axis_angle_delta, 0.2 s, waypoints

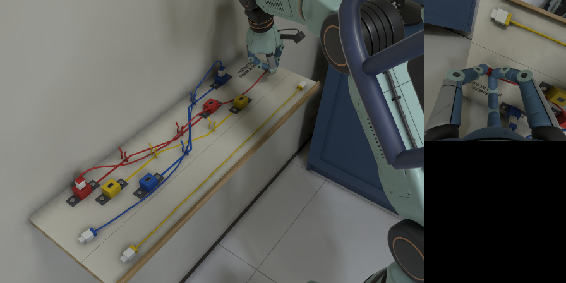R 472 -344 37, -10 -24 -97, 23 94 -25, 9, tips 0 -24 147, 7 -3 139, -6 -2 139. Base. Camera 65 558 728, 39 -60 -70, -84 -55 0

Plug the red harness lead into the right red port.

position: 0.2 0.8 0.0; rotation: 0.82 0.54 -0.17 0.1; gripper: 1.3; thumb: 0.0 0.1 0.0; index: -1.6 -0.3 -1.1; middle: 1.6 -0.3 -1.0
base: 0.0 0.0 0.0
